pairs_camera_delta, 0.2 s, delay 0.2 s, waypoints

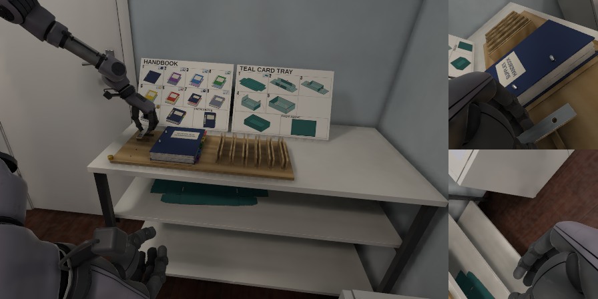R -103 138 378, 14 -26 96, 29 94 21, 16, tips 15 31 124, 22 62 125, 5 62 125, -12 63 122, -31 63 109. L -307 -80 1021, -5 88 48, -99 -9 6, 15, tips 15 -31 125, 22 -60 126, 5 -61 125, -11 -41 60, -27 -38 55. Base. Camera 491, 5 -88 -48

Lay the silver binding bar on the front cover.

R: position x=+0 y=+0 z=+0 rotation rx=+0.5 ry=+0.1 rz=-0.1 grip=+1 thumb thumb_x=+0 thumb_y=+0 thumb_z=+0 index index_x=+0 index_y=+1 index_z=+0 middle middle_x=+0 middle_y=+0 middle_z=+1 ring ring_x=+0 ring_y=+0 ring_z=+0 little little_x=+0 little_y=+0 little_z=+0 | L: position x=+67 y=-4 z=-52 rotation rx=-0.4 ry=+0.4 rz=-0.4 grip=-14 thumb thumb_x=+1 thumb_y=-6 thumb_z=-2 index index_x=+0 index_y=+3 index_z=-1 middle middle_x=+0 middle_y=+2 middle_z=-1 ring ring_x=+0 ring_y=+1 ring_z=+1 little little_x=+0 little_y=+0 little_z=+0 | base forward=+0 left=+0 turn_left=+0.0
